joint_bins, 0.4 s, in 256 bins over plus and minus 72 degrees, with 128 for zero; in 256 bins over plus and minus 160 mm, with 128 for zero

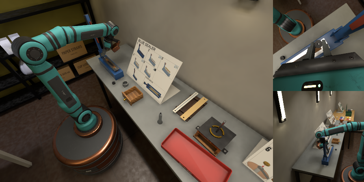R joints 1 -6 111 19 101 37, 494 62 128, -41 33 -85, 63 77 0, 24. Base. Camera -87 -796 710, 50 46 -74, 60 -80 -9

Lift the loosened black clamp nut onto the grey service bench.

134 106 150 144 96 185 0 128 128 128
